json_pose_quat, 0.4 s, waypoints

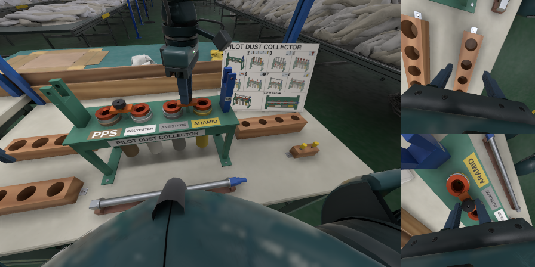R 425 -28 252, 0 0 -100, -94 34 0, 33. L 316 430 164, 1 0 -100, -100 0 -1, 70. Base. Head -10 48. Camera 107 -13 452, 66 -11 -75, -17 -99 0
{"right": {"position": [0.425, -0.028, 0.252], "rotation": [0.002, -0.575, 0.818, 0.001], "gripper": 0.033}, "left": {"position": [0.316, 0.430, 0.164], "rotation": [0.003, -0.706, 0.708, -0.003], "gripper": 0.070}, "base": [0.000, 0.000, 0.000], "head": [-0.167, 0.842]}

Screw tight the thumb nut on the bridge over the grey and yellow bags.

{"right": {"position": [0.425, -0.028, 0.253], "rotation": [0.000, -0.603, 0.798, 0.003], "gripper": 0.044}, "left": {"rotation": [-0.001, -0.706, 0.708, -0.001]}}
